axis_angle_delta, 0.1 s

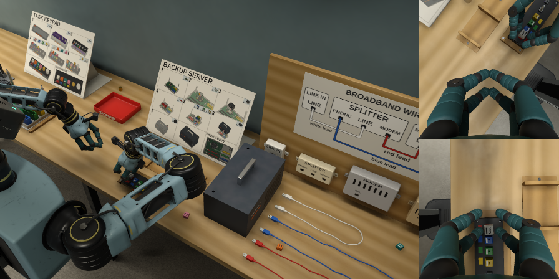R 453 59 847, 0 39 -92, 100 -1 0, 21, tips 19 -19 131, 19 19 131, -19 19 131, -19 -19 131. L 453 202 901, 23 -32 -92, -81 -58 0, 0, tips 19 7 130, 19 -7 130, -19 -7 131, -19 7 130. Base. Camera -162 -695 1872, 61 40 -69, 54 -84 0

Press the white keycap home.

right position: 0.0 0.0 0.9; gripper: 2.1; thumb: 0.0 0.0 0.0; index: 0.0 0.0 0.0; middle: 0.0 0.0 0.0; ring: 0.0 0.0 0.0
left position: 0.0 0.0 0.0; rotation: 1.00 0.04 -0.04 0.1; thumb: 0.0 -0.2 -0.1; index: 0.0 0.5 -0.2; middle: 0.0 0.4 -0.2; ring: 0.0 -0.3 -0.1
base: 0.0 0.0 0.0
